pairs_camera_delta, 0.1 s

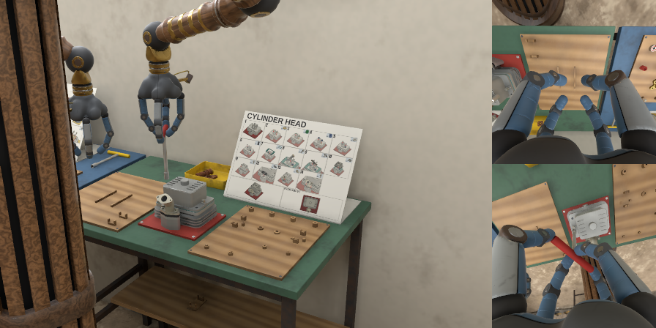R -248 -98 1735, 1 93 36, 0 36 -93, 103, tips 0 -61 178, 15 0 178, 0 62 178, -13 0 178. L -493 -45 1817, 0 93 36, -96 10 -26, 46, tips 0 33 179, 33 0 179, 0 -33 179, -33 0 179. Base. Camera 807, 0 -93 -36

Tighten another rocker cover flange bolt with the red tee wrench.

R: position x=+1 y=+13 z=+5 rotation rx=-0.1 ry=-21.4 rz=-8.4 grip=-15 thumb thumb_x=-1 thumb_y=+29 thumb_z=-8 index index_x=-33 index_y=+0 index_z=-25 middle middle_x=-1 middle_y=-42 middle_z=-14 ring ring_x=+36 ring_y=+0 ring_z=-27 | L: position x=+0 y=+0 z=+0 grip=+1 thumb thumb_x=+0 thumb_y=+0 thumb_z=+0 index index_x=+1 index_y=+0 index_z=+0 middle middle_x=+0 middle_y=+0 middle_z=+0 ring ring_x=+0 ring_y=+0 ring_z=+0 | base forward=+0 left=+0 turn_left=+0.0
